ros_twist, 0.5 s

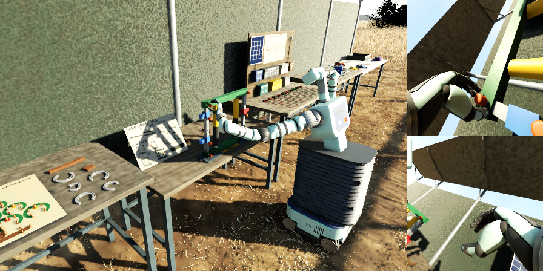R 376 -330 467, 56 69 -47, 39 27 88, 33, tips 13 16 104, 20 62 105, 5 62 105. L 587 660 396, 100 1 0, 0 50 -87, 33, tips 12 -16 104, 20 -62 105, 5 -62 105. Base. Camera -469 1794 883, 64 -65 -41, -71 -70 -2

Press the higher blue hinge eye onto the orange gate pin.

right_twist: {linear: {x: 0.000, y: 0.000, z: 0.000}, angular: {x: 0.00, y: 0.00, z: 0.00}}
right_gripper: {position: 0.033}
right_thumb: {thumb_x: 0.000, thumb_y: 0.000, thumb_z: 0.000}
right_index: {index_x: 0.000, index_y: 0.000, index_z: 0.000}
right_middle: {middle_x: 0.000, middle_y: 0.000, middle_z: 0.000}
left_twist: {linear: {x: -0.102, y: -0.002, z: 0.004}, angular: {x: 0.00, y: 0.00, z: 0.00}}
left_gripper: {position: 0.034}
left_thumb: {thumb_x: 0.000, thumb_y: 0.000, thumb_z: 0.000}
left_index: {index_x: 0.000, index_y: 0.000, index_z: 0.000}
left_middle: {middle_x: 0.000, middle_y: 0.000, middle_z: 0.000}
cmd_vel: {linear: {x: 0.000, y: 0.000}, angular: {z: 0.000}}
